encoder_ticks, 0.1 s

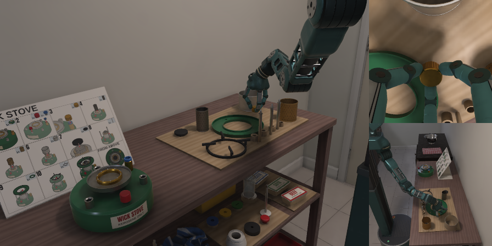R joints 42 40 61 39 -77 116, 544 -321 64, 9 -1 -100, -93 -35 -8, 28, tips 0 -22 152, 20 11 152, -19 11 152. Torso joints 742. Base. Camera -282 750 557, 72 -57 -39, -64 -77 -6
2529,2498,2740,2488,1170,3363,28,0,-22,152,20,11,152,-19,11,152,742,0,0,2048

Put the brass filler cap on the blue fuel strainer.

2519,2420,2908,2535,1103,3330,13,0,-10,147,3,2,144,-3,2,144,742,0,0,2048
